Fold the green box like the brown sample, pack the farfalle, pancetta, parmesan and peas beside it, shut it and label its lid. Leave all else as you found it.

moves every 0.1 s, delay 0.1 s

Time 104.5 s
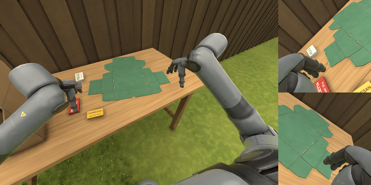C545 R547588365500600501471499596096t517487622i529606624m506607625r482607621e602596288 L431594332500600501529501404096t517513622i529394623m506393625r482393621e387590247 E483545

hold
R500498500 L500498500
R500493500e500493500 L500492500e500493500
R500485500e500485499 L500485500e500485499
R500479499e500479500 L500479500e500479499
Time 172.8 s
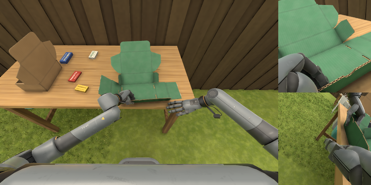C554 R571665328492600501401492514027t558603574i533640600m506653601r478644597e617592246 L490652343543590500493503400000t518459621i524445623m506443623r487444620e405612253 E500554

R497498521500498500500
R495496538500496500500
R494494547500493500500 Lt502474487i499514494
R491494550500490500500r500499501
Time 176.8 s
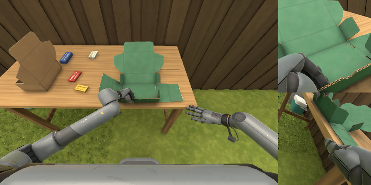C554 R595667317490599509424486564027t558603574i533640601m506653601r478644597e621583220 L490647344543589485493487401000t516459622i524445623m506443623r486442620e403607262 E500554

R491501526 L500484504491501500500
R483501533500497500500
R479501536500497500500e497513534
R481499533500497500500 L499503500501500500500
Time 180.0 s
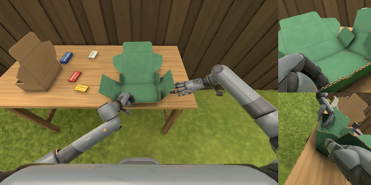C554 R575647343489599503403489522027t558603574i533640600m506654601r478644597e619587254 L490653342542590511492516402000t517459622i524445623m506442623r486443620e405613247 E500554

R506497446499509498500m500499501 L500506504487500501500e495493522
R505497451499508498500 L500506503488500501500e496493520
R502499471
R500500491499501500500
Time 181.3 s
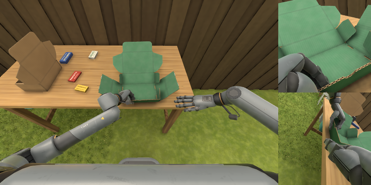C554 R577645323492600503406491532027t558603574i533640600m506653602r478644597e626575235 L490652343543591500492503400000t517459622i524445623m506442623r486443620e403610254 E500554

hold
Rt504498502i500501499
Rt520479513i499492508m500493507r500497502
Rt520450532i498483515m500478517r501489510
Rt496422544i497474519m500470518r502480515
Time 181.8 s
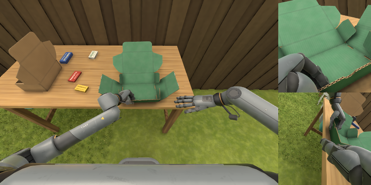C554 R577645323492600503406491532038t576584587i532633607m506644610r479640601e626575235 L490652343543591500492503400000t517459622i524445623m506442623r486443620e403610254 E500554

Rt452410538i497474516m500469514r503470519
Rt446432519i498482509m500475507
Rt457462503r502484508
Rt480482496
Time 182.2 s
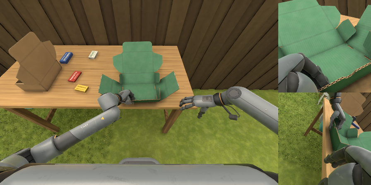C554 R577645323492600503406491532096t527495624i529606623m506609624r482611620e626575235 L490652343543591500492503400000t517459622i524445623m506442623r486443620e403610254 E500554

Rt490492497 Lt502475487i499515493
hold
hold
hold
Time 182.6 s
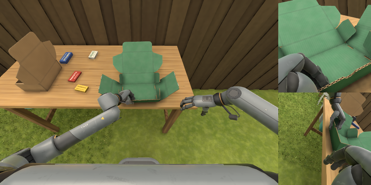C554 R577645323492600503406491532096t517487621i529606623m506608624r482607621e626575235 L490652343542591500492503400000t516459622i524445623m506442623r486443620e403610254 E500554

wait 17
R487493508502498499500t500504501i500497501m500496500r500496500 L500507499496501500500
R475487515504496498500t500507502i499493501m500497500r500497500 L500507500495501500500
R470485519504496498500m500494500r500496499 L500507501494500500500
R470484519504496498500t499507501i499494500m500494500r500494499 L500507501493500500500
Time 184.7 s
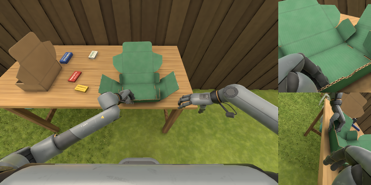C554 R569640328494600507404492527093t517492623i528600624m506604624r482604621e625576240 L491652343543590497492500400000t516459622i524445622m506442623r487443620e403610256 E500554

R471484518505495498500t499506500i500496500m500494500r500496500 L500507501493500500500
R471485518505495498500t500506500i499494500m500494500r500495500 L499507501494500500500
R471485518505496498500t500505500i499495500m500494500r501494500 L499507501494501500500
R471485518505495498500t500507500i499493500m500494500r501493500 L500507501493501500500
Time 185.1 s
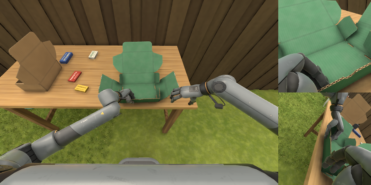C554 R556633336497599514402494520078t517500623i528593624m506596624r483597621e623580250 L490652344543590491492494401000t516459622i524445622m506443623r487443620e403609259 E500554

R472486520505495498500t500506500i499494500m500494500r500495500 L500507501493500500500
R475489522505496498500t500507500i499494500m500495500r500495500 L500507500494500500500
R479492525506497499500m500495500r500495500 L500507500494500500500
R483495527507497500500t500505500i500496500m500495500r500495500 L499507501494501500500
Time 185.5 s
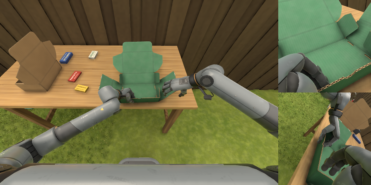C554 R546629344498598520401496514065t517506623i527586624m506590624r483591621e619584261 L490652344543589486492488401000t516459622i524445622m506443623r487443620e403608262 E500554

R487498530508498501500m500495500r500495500 L499507501494501500500
R490501533509499501500t500504500i500497500m500499500r501493500 L499507500493500500500
R492503535509499502500t500513500i499492500m500497500 L500507500493500500500
R493505536509499502500t500504500i500496500m500495500 L500507500494500500500
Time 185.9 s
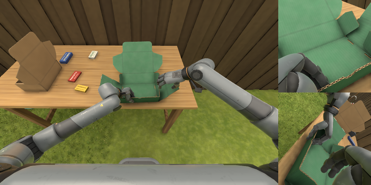C554 R541628357497595532401493511056t517511623i527583624m506585624r484583621e613588269 L490652345544588480492482402000t516459622i524445622m506443623r487443620e404607265 E500554

R493505536510499502500r500497500 L500507500494500500500
R494505535510499502500t500501500i500499500m500499500r500496500 L499507500494501500500
R494505536510499502500t500508499i500495500m500499500 L499507500494501500500
R494505537510499501500t500502500i500497500m500495500r500496500 L499507500493500500500
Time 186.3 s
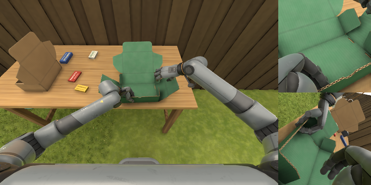C554 R538629373493589544401489508047t517516623i526578624m506581624r485579621e606592276 L490652345544586475492476403000t516459622i524445622m506443623r487443620e404606267 E500554

R493505536509499501500m500495500 L500506500493500500500
R494506533509499502500t500499500i500498500m500495500r500496500 L500506500494500500500
R497512521t500501500i500499500m500501500
R499519507t501509499i500495500m500499500r500496500
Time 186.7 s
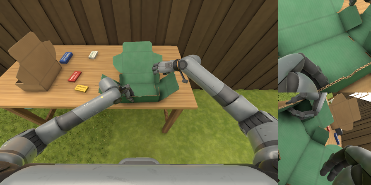C554 R535633388490583555401486504040t517519623i526574624m506576624r485574621e599594282 L490651346544585470492470405000t516459622i524445622m506443623r487443620e405605269 E500554

R500523501t500503500i500497500m500496500
R500524500t500506500i500496500m500497500r500496500
R500524500t499498501i500499500r500498500
R500522500i500501500m500499500
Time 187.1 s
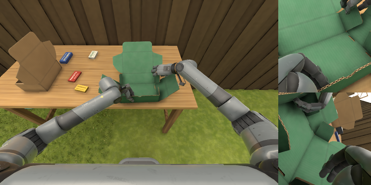C554 R535641389491583555401486505031t517525623i526571624m506573624r485571621e596597282 L490651346544585470492470405000t516459622i524445622m506443623r487443620e405605270 E500554

R500514500t501509498i500494499m500496499
Rt500501500i500499500m500498500
Rt500503499
Rt500509498i500496499m500497499
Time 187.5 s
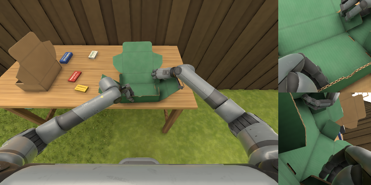C554 R535646388491583556401486505026t517527623i525568624m506571624r485570621e595598281 L490651346544585470492470405000t516459622i524445622m506443623r487443620e405605270 E500554

Rt500500501i500499501m500498501r500497500
Rt500496502i500501501m500499501
Rt500498501i500501501m500500501
Rt500498500i500499500m500498500
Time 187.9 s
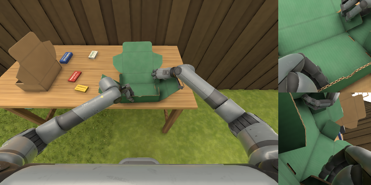C554 R535646388491583556401486505024t517528623i525568625m506569625r486567621e595598281 L490651346544585470492470405000t516459622i524445622m506443623r487443620e405605270 E500554

Rt500503499i500497499r500497500
Rt500507499i500496499m500498499
Rt500502500i500497500m500496500
Rt500502500i500499500m500498500r500499500
Rt500498501i500500501
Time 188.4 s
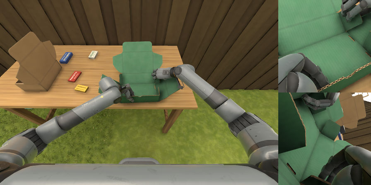C554 R535646388491583556401486505017t517532623i525564624m506566624r486565621e595598281 L490651346544585470492470405000t516459622i524445622m506443623r487443620e405605270 E500554

Rt500501500i500499500
Rt500505498i500497499m500498499r500497500
Rt500502500i500497500m500495500
Rt500502500i500498500m500499500
Rt501505499i500497499m500499499 Lt503474487m500508496r500501500
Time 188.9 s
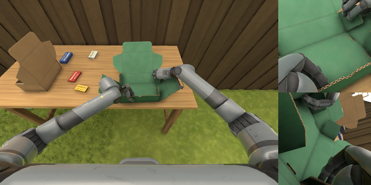C554 R535646388491583556401486505012t517534623i525561624m506563624r486562621e595598281 L490651346544585470492470405000t516459622i524445622m506443623r487443620e405605270 E500554

Rt500498500i500501500m500499500
Rt500501500i500498500m500498500
Rt500505499i500496500m500497500
Rt501510497i500494498m500497499
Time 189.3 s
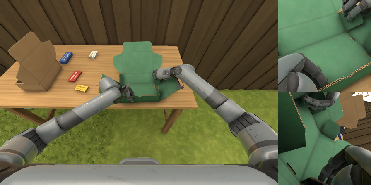C554 R535646388491583556401486505007t517536622i525559624m506561624r486562621e595598281 L490652346544585470492470405000t516459622i524445622m506443623r487443620e405605270 E500554

Rt500498501i500500501m500499500r500498500
Ri500502501m500501501r500499500
Rt500501500i500499500m500499500
Rt501509497i500494498m500497499r500498499
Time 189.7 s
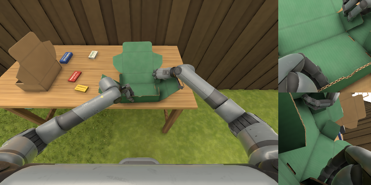C554 R535646388491583556401486505005t517537623i524557624m506560624r486561621e595598281 L490652346544585470492470405000t516459622i524445622m506443623r487443620e405605270 E500554

Rt501511497
Ri500496499
R500500499501500500500m500497499
R498501494504499499500
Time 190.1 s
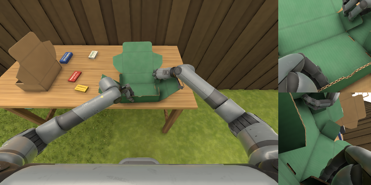C554 R535646388491582557401486504001t517540622i524555624m506559624r486561621e596598281 L490652346544585470492470405000t516459622i524445622m506443623r487443620e405605269 E500554

R497503488508497498500t501508497i500496499
R497505484510496498500m500497499
R497506484510497498500i500495498m500497499r500499500
R496507485510497497500
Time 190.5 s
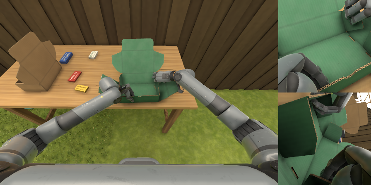C554 R534647382490573568401489497000t517540622i524555624m506558624r486560620e599601274 L490652346544585470492470405000t516459622i524445622m506443623r487443620e405605270 E500554

R496509485510497497500
R497511486510497498500
R497512487509497498500r500499500
R497514489508498498500
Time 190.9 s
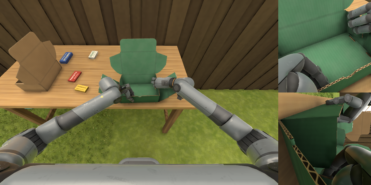C554 R532651377490563577401494492000t517541622i524556624m506557623r486559621e601603267 L490652346544585470492470405000t516459622i524445622m506443623r487443620e405605270 E500554

R497516491507498498500
R498512495
R500510497
hold
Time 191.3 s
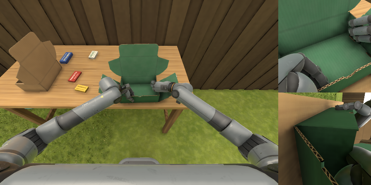C554 R532652376490560579401495491000t517541622i524556624m506557623r486559620e601605265 L490652346544585470492470405000t516459622i524445622m506443623r487443620e405605270 E500554

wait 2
Lt503477489i499512495m500507496r500501500
L499505499t502485494i499508497m500504498
L499504499t500495498i500503499m500502499r500501500
Rt503507498i499493497r500499500 L500503499t500501500i500499500m500499500r500499500
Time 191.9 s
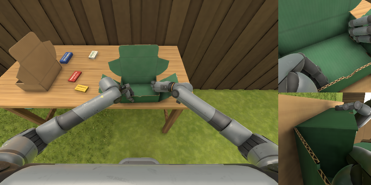C554 R532653375490561579401495491000t517541622i524556624m506557623r486559620e601605265 L490652346544585470492470405000t517460622i524445623m506443623r487443620e405605270 E500554

L500502499i500499500
R501508498 L500498499
L500479498t499500500m500499500r500499500
L498460498500501501500t500502500i500498500m500497500r500497500
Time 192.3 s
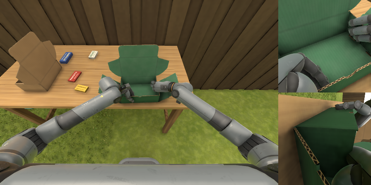C554 R532652375490561579401495491000t517541622i524556624m506557623r486558620e601604265 L490650345544584468492469405003t517461622i524443623m506441623r486442620e404604270 E500554

Rm500500501r500499500 L492459499502505502500t500513501i501489501m500490501r499490500
L486468501505509503500t500507501i501492501m500496501r500496500
L479477505507512503500t500510501i501489501m500492501r499493501
L475483506508514504500t500505501i500496501m500496501r500497501
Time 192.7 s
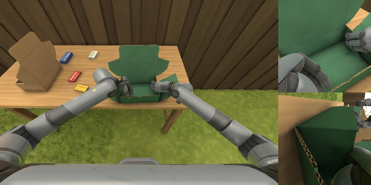C554 R532653375490561579401496491000t517541622i524556624m506557624r486557620e601605265 L484634345537588470482475405021t516470623i525433624m506434624r486435620e398598272 E500554

L474486506509515505500t500510501i501492501m500491501r499491500e480478498
L474486506510515505500t500504500i500498500m500498500r500497500
L474486506509515504500t500506500i500495500m500495500r499494500
Rm500498499 L473486506509515505500t500502500i500500499m500499500r500499500
